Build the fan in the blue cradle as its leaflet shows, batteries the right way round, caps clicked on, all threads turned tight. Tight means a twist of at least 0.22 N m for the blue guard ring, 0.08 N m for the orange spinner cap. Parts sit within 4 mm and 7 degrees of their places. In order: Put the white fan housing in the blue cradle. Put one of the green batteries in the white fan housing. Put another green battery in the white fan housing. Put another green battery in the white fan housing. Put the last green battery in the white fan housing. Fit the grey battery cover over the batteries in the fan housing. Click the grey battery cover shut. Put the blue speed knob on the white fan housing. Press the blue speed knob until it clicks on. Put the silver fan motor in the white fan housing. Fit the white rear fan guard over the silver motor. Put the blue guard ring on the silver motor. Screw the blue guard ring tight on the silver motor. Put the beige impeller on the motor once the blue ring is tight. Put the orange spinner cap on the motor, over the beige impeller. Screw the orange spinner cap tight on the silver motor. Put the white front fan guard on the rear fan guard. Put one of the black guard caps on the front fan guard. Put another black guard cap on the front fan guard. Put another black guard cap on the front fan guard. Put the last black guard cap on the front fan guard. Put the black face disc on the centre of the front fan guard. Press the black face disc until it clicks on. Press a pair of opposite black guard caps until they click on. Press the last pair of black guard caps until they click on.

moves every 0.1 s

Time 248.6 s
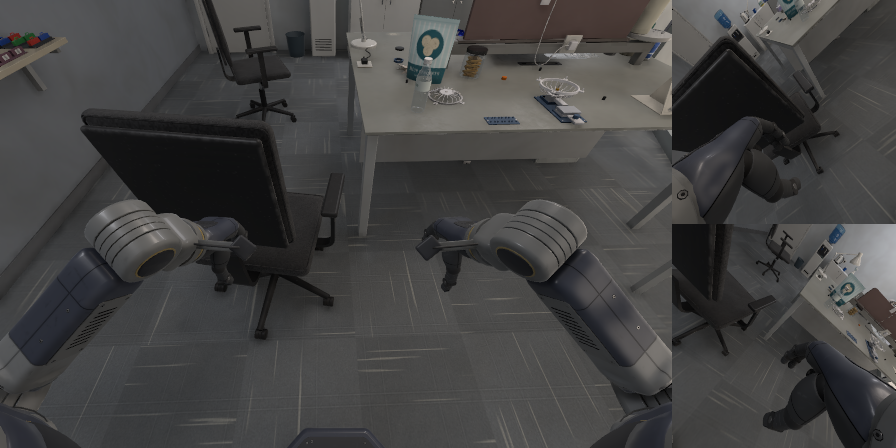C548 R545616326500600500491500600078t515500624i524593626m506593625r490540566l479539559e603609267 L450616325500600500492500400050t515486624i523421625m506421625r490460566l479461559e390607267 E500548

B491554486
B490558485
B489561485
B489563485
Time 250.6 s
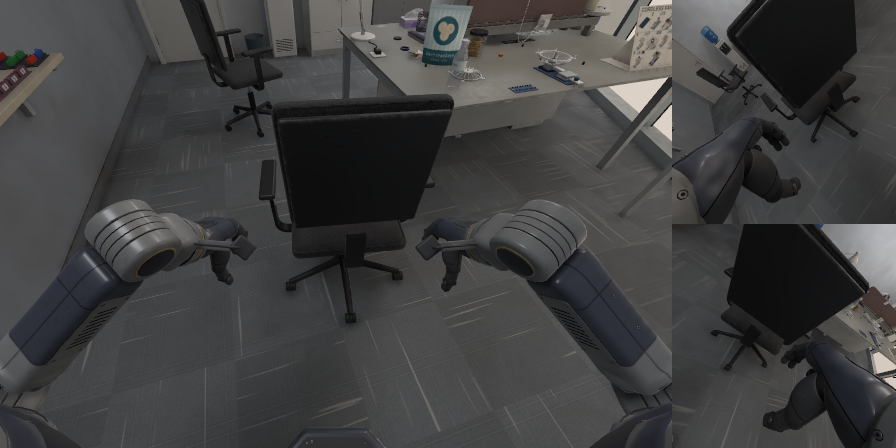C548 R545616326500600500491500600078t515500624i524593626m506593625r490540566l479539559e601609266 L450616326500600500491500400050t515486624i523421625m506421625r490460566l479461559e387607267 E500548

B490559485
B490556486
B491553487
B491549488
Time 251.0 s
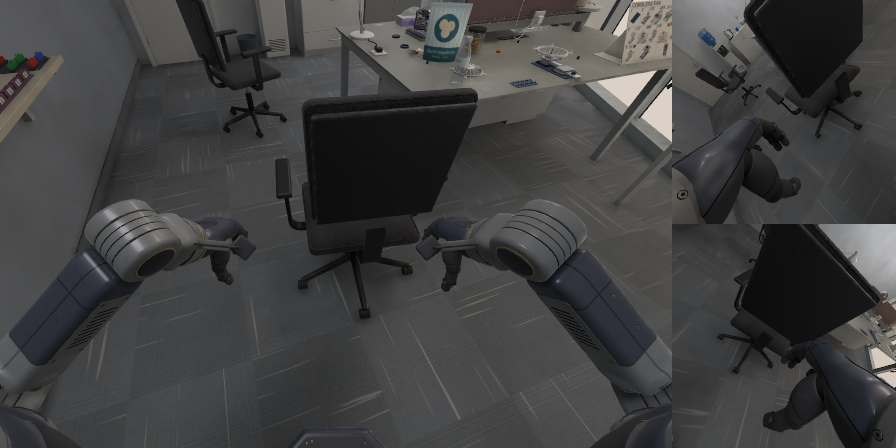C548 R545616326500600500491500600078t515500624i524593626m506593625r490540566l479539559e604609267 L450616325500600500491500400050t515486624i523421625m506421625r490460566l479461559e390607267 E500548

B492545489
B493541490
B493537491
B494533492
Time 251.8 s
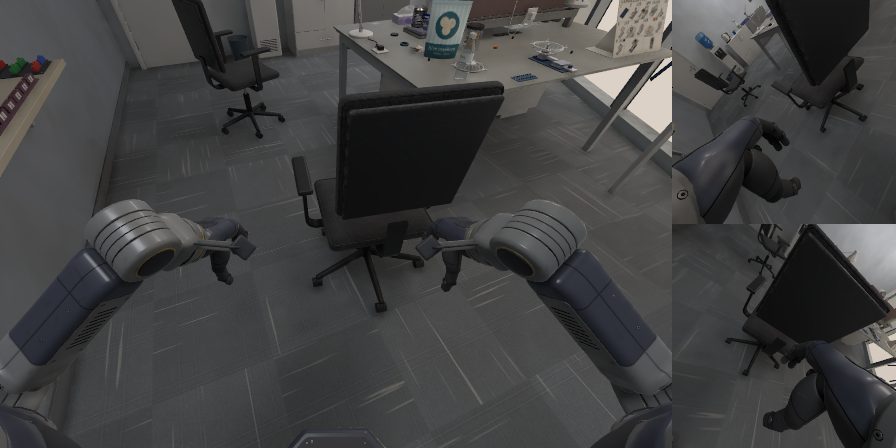C548 R545616326500600500491500600078t515500624i524593626m506593625r490540566l479539559e604609267 L450616325500600500491500400050t515486624i523421625m506421625r490460566l479461559e391607267 E500548

B498509498
hold
hold
hold
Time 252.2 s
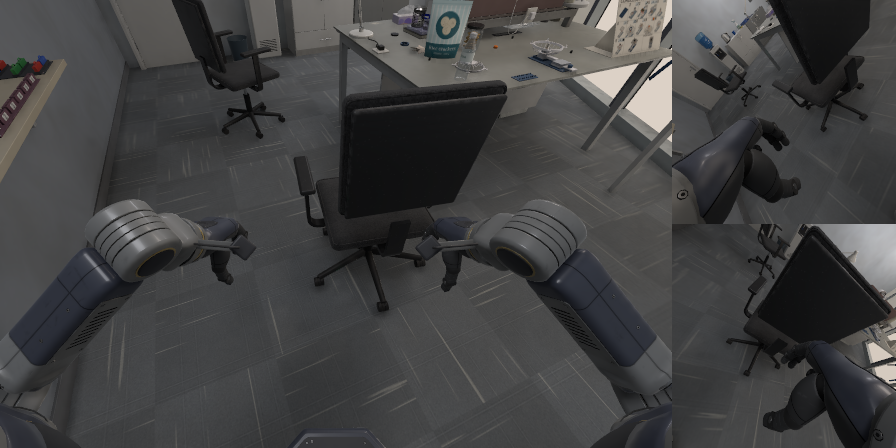C548 R545616326500600500491500600078t515500624i524593626m506593625r490540566l479539559e604609267 L450616325500600500491500400050t515486624i523421625m506421625r490460566l479461559e390607267 E500548

B500501500
B501503498
B502507495
B504512492
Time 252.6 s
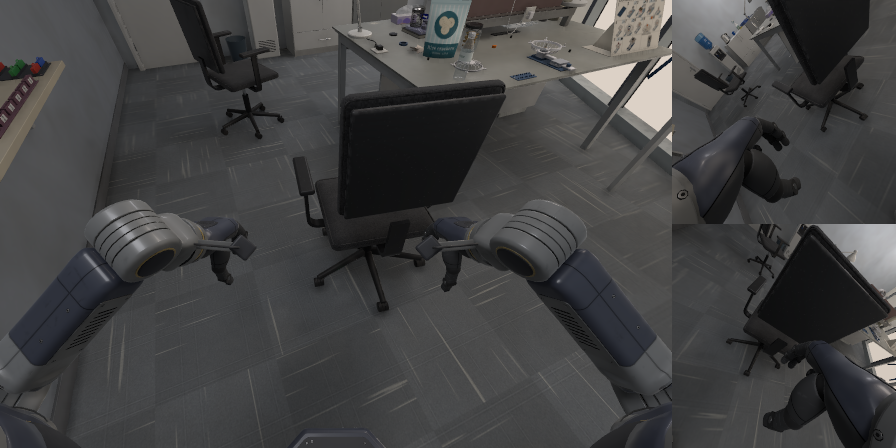C548 R545616326500600500491500600078t515500624i524593626m506593625r490540566l479539559e603609267 L450615325500600500492500400050t515486624i523421625m506421625r490460566l479461559e390607267 E500548

B505517489
B507521487
B508524484
B510528481
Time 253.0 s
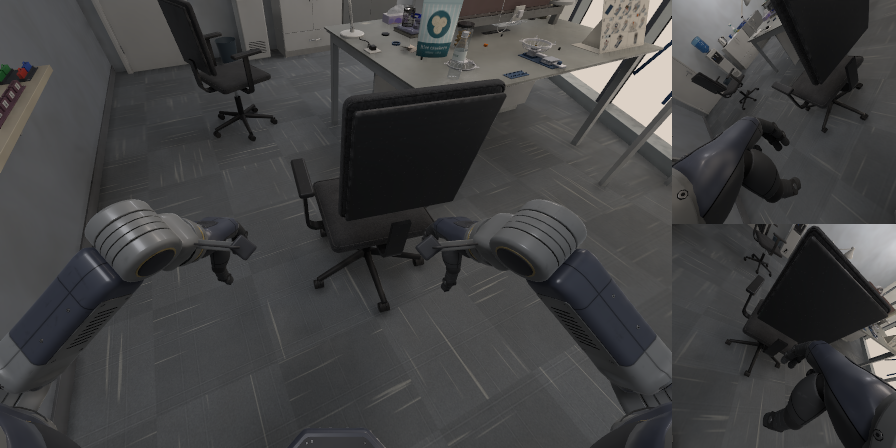C548 R545616326500600500491500600078t515500624i524593626m506593625r490540566l479539559e603609267 L450616326500600500492500400050t515486624i523421625m506421625r490460566l479461559e390607267 E500548

B511532478
B512536476
B514540474
B515544472
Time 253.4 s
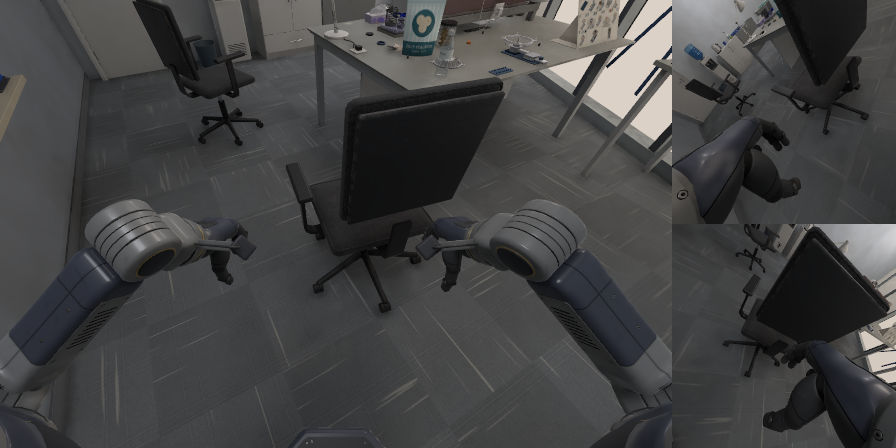C548 R545616326500600500491500600078t515500624i524593626m506593625r490540566l479539559e601609267 L450616326500600500492500400050t515486624i523421625m506421625r490460566l479461559e388607269 E500548

B516547469
B517550467
B519552465
B520555463
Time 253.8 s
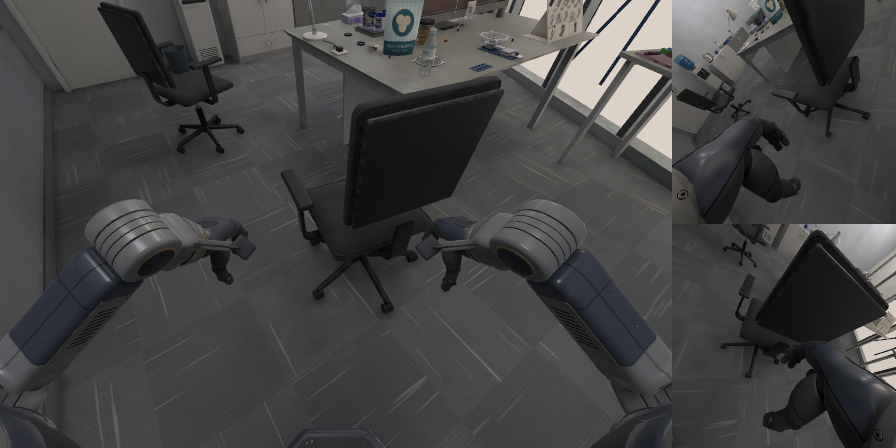C548 R545616326500600500491500600078t515500624i524593626m506593625r490540566l479539559e601609267 L450616326500600500492500400050t515486624i523421625m506421625r490460566l479461559e388607270 E500548

B521558461
B522560460
B522562459
B523564457
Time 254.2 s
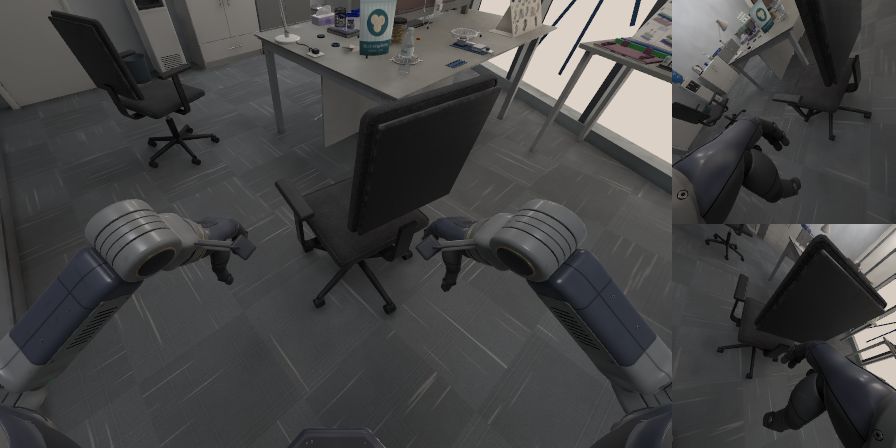C548 R545616326500600500491500600078t515500624i524593626m506593625r490540566l479539559e603609267 L450616326500600500492500400050t515486624i523421625m506421625r490460566l479461559e390607267 E500548

B524566456
B525567455
B525568454
B525569454
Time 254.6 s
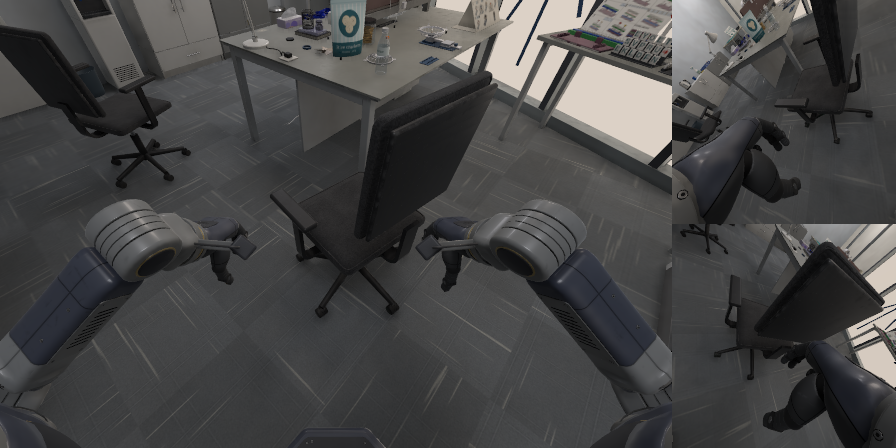C548 R545616326500600500491500600078t515500624i524593626m506593625r490540566l479539559e601609267 L450616326500600500492500400050t515486624i523421625m506421625r490460566l479461559e387607270 E500548

B525570454
B525570453
B526570453
B526570453
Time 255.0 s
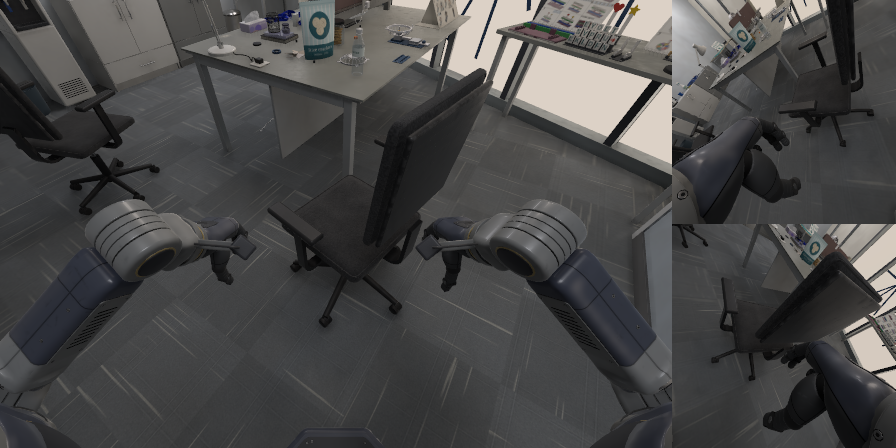C548 R545616326500600500491500600078t515500624i524593626m506593625r490540566l479539559e604609267 L450616326500600500491500400050t515486624i523421625m506421625r490460566l479461559e390607267 E500548

B525570454
B525569454
B525568454
B524567455
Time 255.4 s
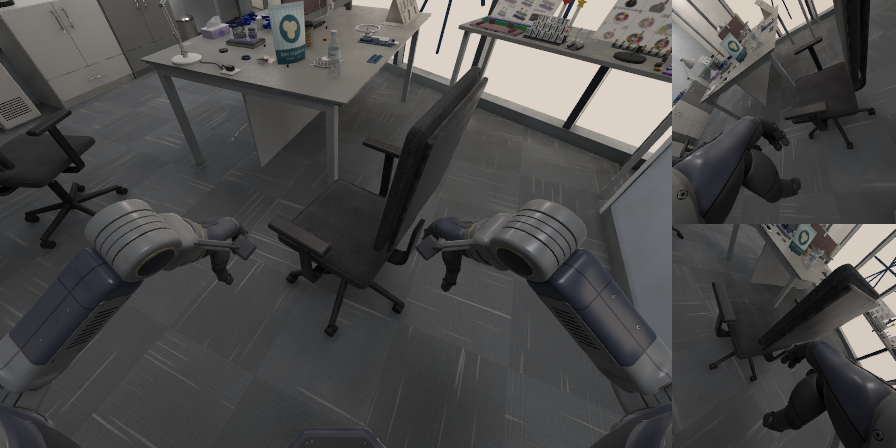C548 R545616326500600500491500600078t515500624i524593626m506593625r490540566l479539559e604609267 L450616326500600500491500400050t515486624i523421625m506421625r490460566l479461559e390607267 E500548

B523565457
B523564458
B523562459
B522559460
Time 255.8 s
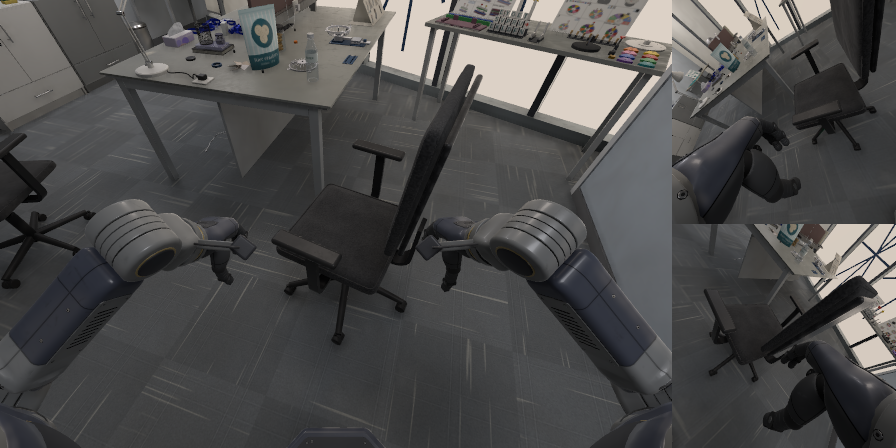C548 R545616326500600500491500600078t515500624i524593626m506593625r490540566l479539559e604609267 L450616326500600500491500400050t515486624i523421625m506421625r490460566l479461559e390607267 E500548

B520557462
B519555464
B518552466
B517548467
